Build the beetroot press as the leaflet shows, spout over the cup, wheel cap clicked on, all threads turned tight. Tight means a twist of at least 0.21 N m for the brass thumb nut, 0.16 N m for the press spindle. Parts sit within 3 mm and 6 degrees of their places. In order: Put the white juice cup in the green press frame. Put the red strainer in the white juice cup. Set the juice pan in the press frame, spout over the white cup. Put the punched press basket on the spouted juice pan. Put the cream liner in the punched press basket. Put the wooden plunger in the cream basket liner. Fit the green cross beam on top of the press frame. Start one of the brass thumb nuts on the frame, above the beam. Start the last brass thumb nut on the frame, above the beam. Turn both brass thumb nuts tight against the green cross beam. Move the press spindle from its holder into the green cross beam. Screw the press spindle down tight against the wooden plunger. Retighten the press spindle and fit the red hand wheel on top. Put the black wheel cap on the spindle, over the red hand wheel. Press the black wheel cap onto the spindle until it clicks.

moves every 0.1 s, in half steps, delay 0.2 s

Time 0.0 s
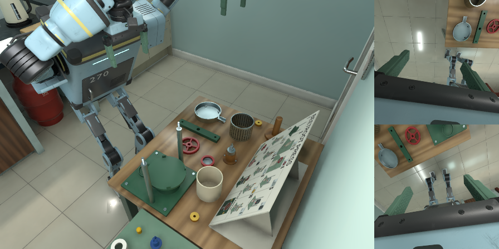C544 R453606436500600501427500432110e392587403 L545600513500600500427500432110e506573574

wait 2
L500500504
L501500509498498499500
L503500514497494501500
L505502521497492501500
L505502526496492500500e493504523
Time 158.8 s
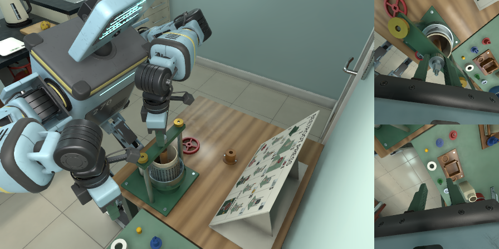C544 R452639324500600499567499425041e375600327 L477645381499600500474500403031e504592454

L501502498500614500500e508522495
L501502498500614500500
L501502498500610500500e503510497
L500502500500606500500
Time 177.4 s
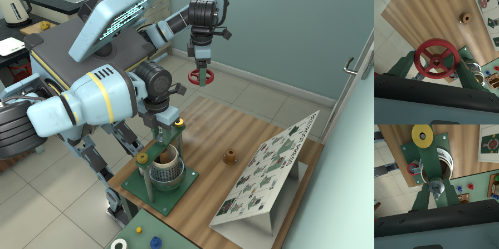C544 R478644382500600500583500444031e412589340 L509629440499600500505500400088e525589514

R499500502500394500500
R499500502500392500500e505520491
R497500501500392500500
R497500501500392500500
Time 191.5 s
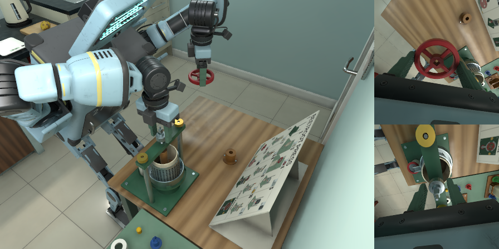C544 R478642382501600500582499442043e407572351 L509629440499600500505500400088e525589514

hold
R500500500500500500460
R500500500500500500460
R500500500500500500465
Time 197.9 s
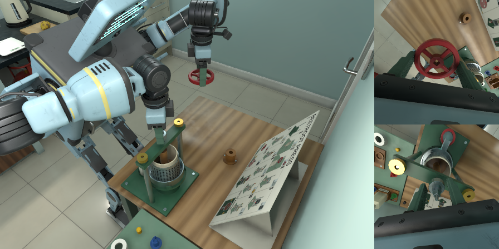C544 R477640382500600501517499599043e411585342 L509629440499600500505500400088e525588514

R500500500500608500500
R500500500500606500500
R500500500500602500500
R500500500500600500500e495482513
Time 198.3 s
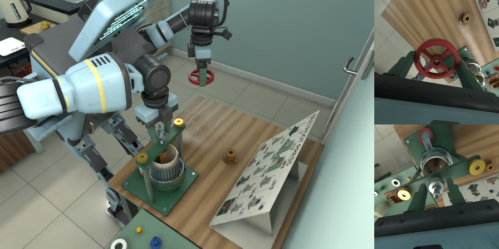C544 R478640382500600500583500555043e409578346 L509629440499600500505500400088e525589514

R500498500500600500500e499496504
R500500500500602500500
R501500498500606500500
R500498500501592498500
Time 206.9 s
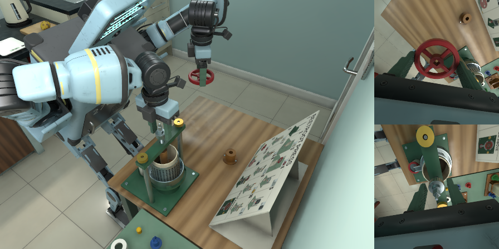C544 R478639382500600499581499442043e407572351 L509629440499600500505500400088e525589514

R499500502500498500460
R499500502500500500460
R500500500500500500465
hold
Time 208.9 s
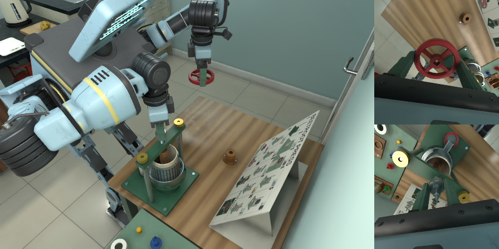C544 R478638382500600501459499591031e416599337 L509629440499600500505500400088e525589514

R498500499498392499500
R498500499498392499500
R498500499498390499500e509516499
R501498498498390499500
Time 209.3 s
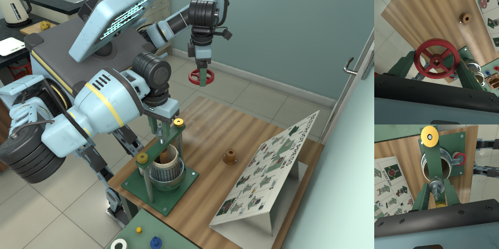C544 R478638382500600501405499532031e418604336 L509629440499600500505500400088e525589514

R501498498500392500500
R500498500500394500500
R500500500498396499500e499494502
R500500500498396499500e495484502
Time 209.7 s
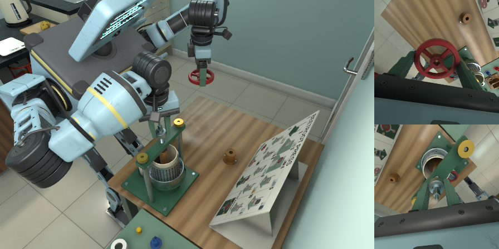C544 R478638382500600501412500452031e421608336 L509629440499600500505500400088e525588514

R500498500499396502500
R502498501499396502500e501494503
R502500501500396500500
R499498502500394500500e503508499
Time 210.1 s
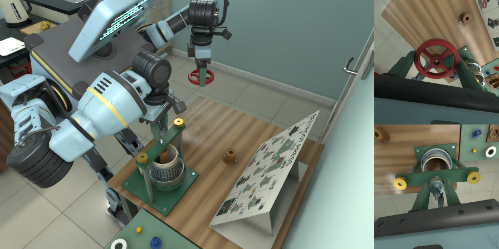C544 R478638382499600500473500404031e420607336 L509629440499600500505500400088e525589514

R499498502500402500500
R500492500500442500500e501494503
R500488500500480500500e497484503
R500484500e496478505
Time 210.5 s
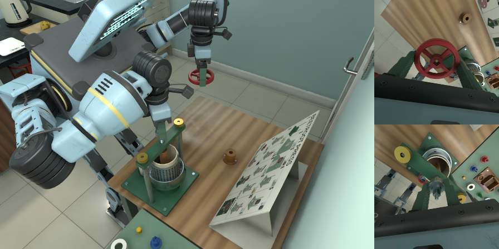C544 R478637382500600500546501411031e421608336 L509629440499600500505500400088e525589514

R500486500e494478504
R500488500
hold
hold
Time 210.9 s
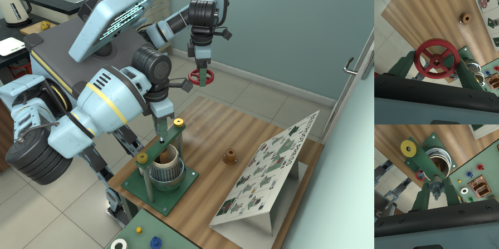C544 R478635382500600500547500412031e420604337 L509629440499600500505500400088e525589514

R500502500
R500508500
R500514500
R500516500
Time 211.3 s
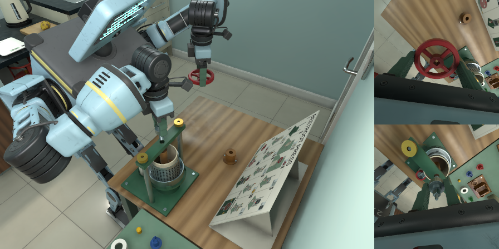C544 R478635382500600500547500412031e420604337 L509629440499600500505500400088e525589514

R500514500
R500508500
hold
hold
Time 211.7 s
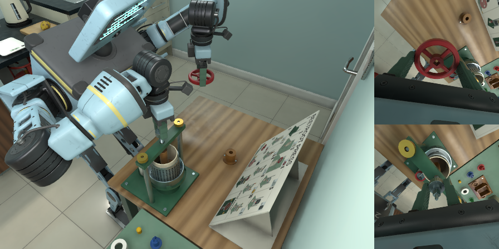C544 R478638382499600500547501412031e420606336 L509629440499600500505500400088e525589514

R500502500500548500500e493484502
R500500500500596500500e481460504
R501500498500614500500e481458505
R501500498500614500500
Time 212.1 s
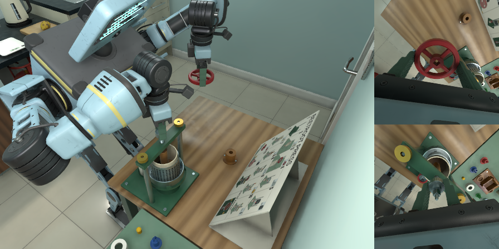C544 R478638382499600500513500401031e418602337 L509629440499600500505500400088e525589514

R498500499500614500500e488476504
R498500499500612500500
R498500499500608500500
R498500499500606500500
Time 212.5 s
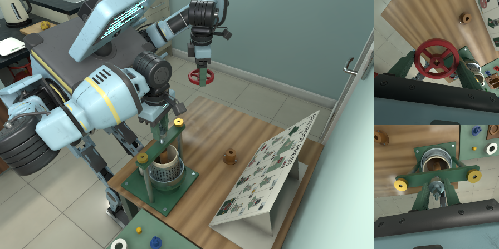C544 R478638382499600501433500425031e415596338 L509629440499600500505500400088e525588514

R498500499500608500500
R497500501500612500500
R497500501500614500500e489472511
R497500501500612500500
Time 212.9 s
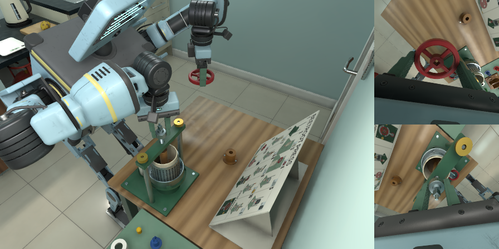C544 R478638382499600501400499510031e414592339 L509629440499600500505500400088e525588514

R497500501500612500500
R497500501500614500500e489470513
R497500503500614500500
R499500504500614500500e489468517
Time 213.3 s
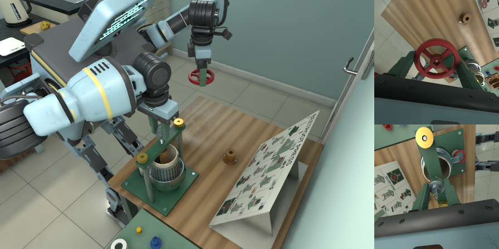C544 R478638382500600501434499575031e411586341 L509629440499600500505500400088e525589514

R499500504500614500500
R499500504500614500500e490468522
R499500504500612500500
R499500502500612500500e492466527
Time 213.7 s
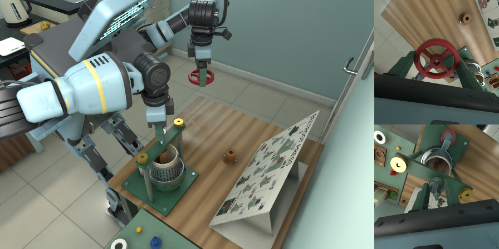C544 R478639382500600501515499599031e409579345 L509629440499600500505500400088e525589514

R501500503500614500500
R501500503500614500500e497476520
R501500503500614500500e499490508
R502500501500614500500e501498503
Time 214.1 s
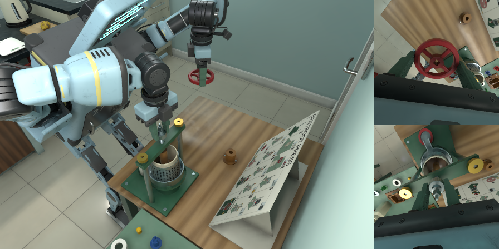C544 R478639382500600500585500553031e407573350 L509629440499600500505500400088e525589514

R502500501500614500500e502500501
R502500501501614498500e500500500
R502500501501614498500e500500500
R503500499500610500500e500500500
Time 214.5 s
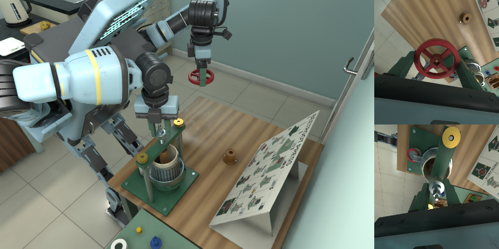C544 R478639382500600500595500469031e408573351 L509629440499600500505500400088e525589514

R503500499500574500500
R501500498501530498500
hold
hold
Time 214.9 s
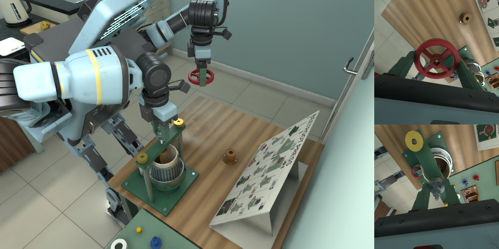C544 R478639382500600500565500424031e407572351 L509629440499600500505500400088e525589514

R502500501498498499512
hold
R500500500500500500500
hold
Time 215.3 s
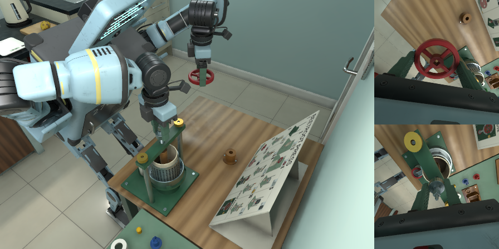C544 R478639382500600499565499424043e408572351 L509629440499600500505500400088e525589514

R500500500500496500500e501508492
R500502500500462500500e510540468
R500502500500420500500e520572448
R501502498500398500500
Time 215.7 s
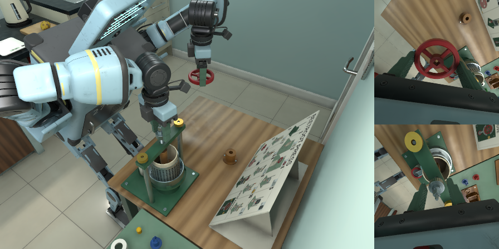C544 R478639382500600500574500432043e408576348 L509629440499600500505500400088e525589514

R501500498500392500500
R499498502498390499500
R497500501498390499500
R498502499499392502500
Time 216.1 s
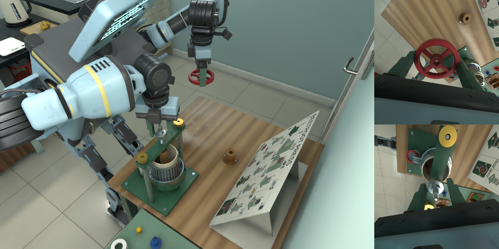C544 R478639382501600500600499506043e412587341 L509629440499600500505500400088e525589514

R500500500499392502500
R500500500500392500500e510524491
R500500500500390500500
R500500500500390500500
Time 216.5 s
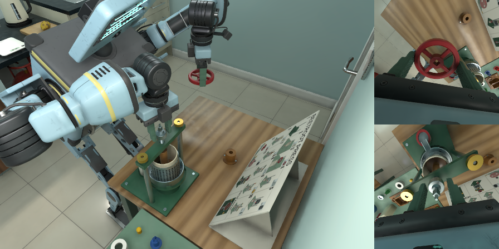C544 R478639382500600500563500578043e414593338 L509629440499600500505500400088e525589514

R498502499499392502500e508520495
R498500499500392500500
R499500502500390500500
R500500500500390500500
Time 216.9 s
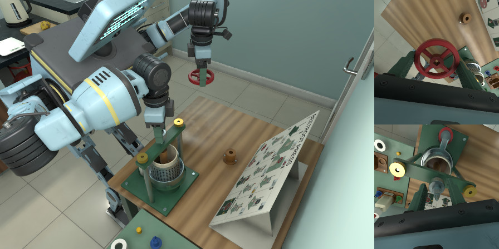C544 R478639382500600501475499597043e415598337 L509629440499600500505500400088e525589514

R500500500500392500500e510520497
R500500500500392500500
R500500500500390500500
R501500498497390501500e507516498
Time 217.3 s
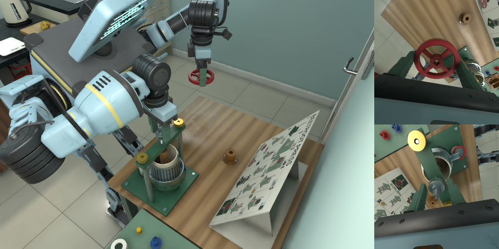C544 R477639382500600501411499546043e418603336 L509629440499600500505500400088e525589514

R500500500497392501500
R500500500500392500500
R502502501500392500500
R500502500500392500500e504504501
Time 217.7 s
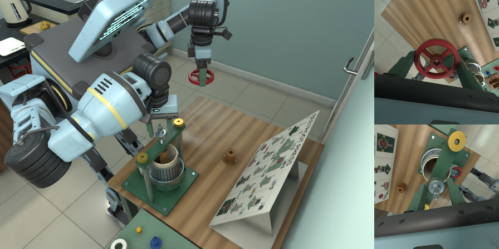C544 R478639382500600501406500466043e420608336 L509629440499600500505500400088e525589514

R500500500499394502500e497490501
R500498500499396502500
R502500501500396500500e502502501
R500502500500424500500
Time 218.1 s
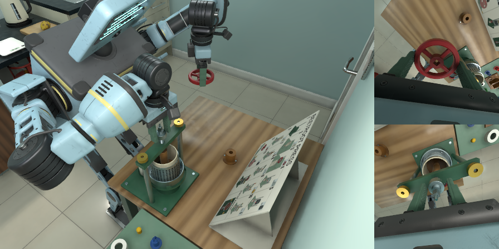C544 R478639382499600500459500409043e421609336 L509629440499600500505500400088e525588514

R500498500500466500500
hold
R500500500
R500502500500500500460
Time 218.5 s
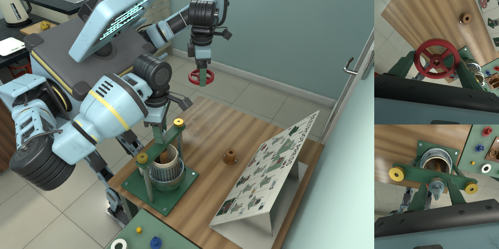C544 R478639382500600500483500401043e421609336 L509629440499600500505500400088e525589514

R500500500500500500460
R500500500500500500465
hold
R500500500500502500500
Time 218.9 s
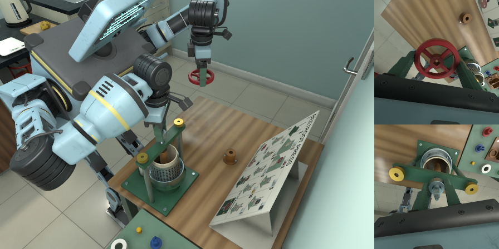C544 R478639382500600500484500401031e421609336 L509629440499600500505500400088e525589514

R500500500500530500500e489478500
R500500500500574500500
R500500500500600500500
R500500500500608500500e489476502
R498500499500610500500
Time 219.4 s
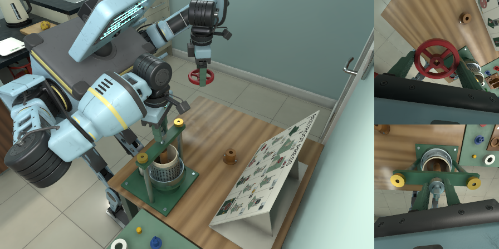C544 R478640382499600500449500414031e419605336 L509629440499600500505500400088e525589514

R497500501500610500500
R497500501500608500500e489478502
R497500501501608498500
R497500501501610498500
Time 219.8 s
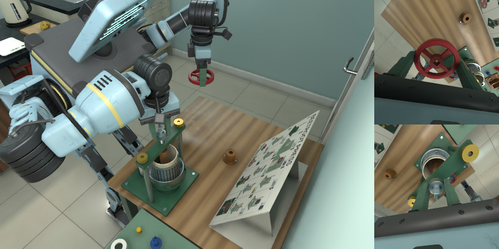C544 R478640382499600501401499490031e417600337 L509629440499600500505500400088e525589514

R497500501500610500500e487474506
R499500502500608500500
R499500502500608500500
R499500502501610498500
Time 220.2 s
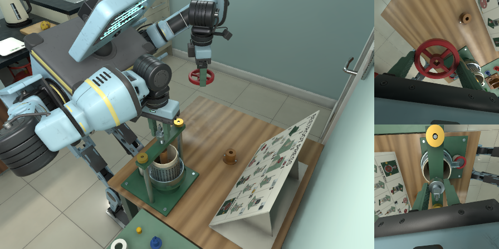C544 R478640382500600501419499559031e414595338 L509629440499600500505500400088e525589514

R499500502501610498500e488470510
R499500502500608500500
R499500502500608500500
R499500502500610500500
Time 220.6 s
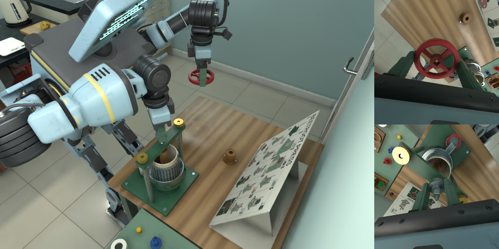C544 R478640382500600501499499600031e412589340 L509629440499600500505500400088e525589514

R499500502500610500500e492470516
R499500502500608500500
R501500503500608500500
R501500503500610500500e492468521
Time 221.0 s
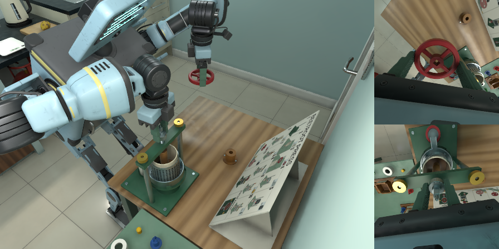C544 R478640382500600500566500575031e410583343 L509629440499600500505500400088e525589514

R501500503500610500500
R501500503500610500500
R500500500501608498500e490466526
R500500500501608498500
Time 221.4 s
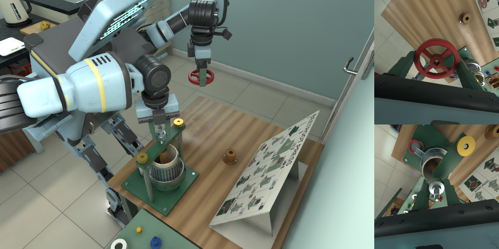C544 R478640382500600500600500491031e409577347 L509629440499600500505500400088e525589514

R500500500500608500500e497484514
R500500500500580500500
R500500500500536500500e500502500
hold
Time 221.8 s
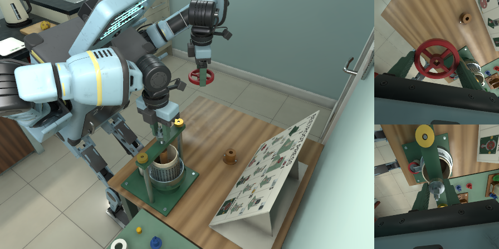C544 R478641382500600500568500427031e408572351 L509629440499600500505500400088e525589514

hold
R500500500500500500512
hold
hold
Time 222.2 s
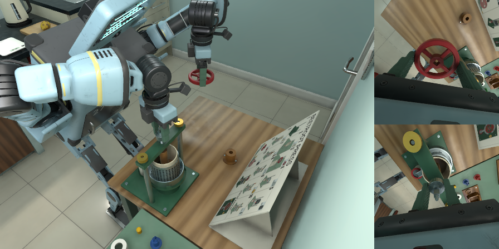C544 R478641382500600500565500424031e408573351 L509629440499600500505500400088e525589514

hold
hold
R499500502500470500500e507526477
R499500502500426500500e518566449
